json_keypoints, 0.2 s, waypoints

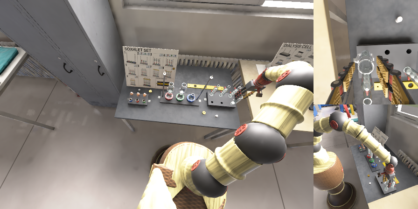R 666 -300 892, 0 0 -100, -19 98 0, 52. Base. Camera 39 205 1737, 40 12 -91, 29 -96 0
{"arm": {"points": [665.5, -300.4, 1012.3, 672.4, -335.3, 892.2, 658.7, -264.6, 892.4]}, "base": [0.0, 0.0, 0.000]}

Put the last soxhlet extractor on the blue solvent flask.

{"arm": {"points": [664.5, -300.4, 1008.5, 671.9, -335.4, 888.5, 658.1, -264.7, 888.6]}, "base": [-0.1, 0.1, 0.000]}
